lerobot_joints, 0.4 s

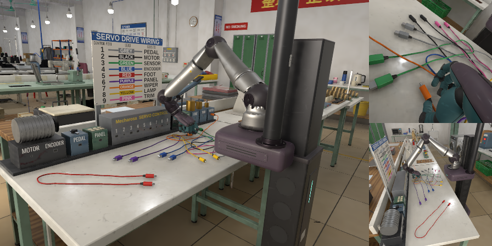R joints 20 57 27 85 138 -84 11, 486 -111 10, 7 -22 -97, -96 -30 0, 18, tips 17 24 107, 17 70 108, 6 43 74, -10 40 66, -22 39 59. Torso joints 649. Base. Camera -344 893 403, 63 -74 -25, -75 -66 4
{"j1.pos": 19.9, "j2.pos": 57.4, "j3.pos": 27.1, "j4.pos": 84.7, "j5.pos": 138.2, "j6.pos": -83.9, "j7.pos": 10.9, "grip.pos": 19, "thumb_x.pos": 17.5, "thumb_y.pos": 23.9, "thumb_z.pos": 106.5, "index_x.pos": 17.1, "index_y.pos": 70.1, "index_z.pos": 108.2, "middle_x.pos": 5.8, "middle_y.pos": 43.3, "middle_z.pos": 73.9, "ring_x.pos": -9.7, "ring_y.pos": 39.9, "ring_z.pos": 65.9, "little_x.pos": -21.6, "little_y.pos": 38.9, "little_z.pos": 59.0, "t1.pos": 648.6, "forward.pos": 0.0, "left.pos": 0.0, "turn_left.pos": 0.0}

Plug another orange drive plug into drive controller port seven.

{"j1.pos": 19.6, "j2.pos": 59.0, "j3.pos": 26.3, "j4.pos": 84.9, "j5.pos": 136.1, "j6.pos": -82.1, "j7.pos": 10.7, "grip.pos": 19, "thumb_x.pos": 17.4, "thumb_y.pos": 23.7, "thumb_z.pos": 106.5, "index_x.pos": 17.2, "index_y.pos": 70.2, "index_z.pos": 108.2, "middle_x.pos": 5.8, "middle_y.pos": 43.3, "middle_z.pos": 74.0, "ring_x.pos": -9.8, "ring_y.pos": 40.0, "ring_z.pos": 66.0, "little_x.pos": -21.4, "little_y.pos": 39.0, "little_z.pos": 58.6, "t1.pos": 648.6, "forward.pos": 0.2, "left.pos": 0.0, "turn_left.pos": 0.0}
